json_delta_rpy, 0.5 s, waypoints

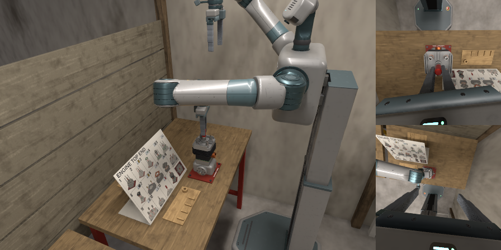R 439 -61 705, 0 0 -100, 0 -100 0, 128. L 465 71 277, 1 0 -100, -14 99 0, 21. Base. Camera 50 1110 977, 38 -78 -50, -91 -40 -6

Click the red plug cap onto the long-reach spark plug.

{"right": {"position": {"x": -0.4, "y": 0.1, "z": -0.2}}, "left": {"position": {"x": -0.1, "y": -0.4, "z": -0.8}, "rotation": {"roll": 0.2, "pitch": 0.2, "yaw": 0.0}, "grip": 0.29}}
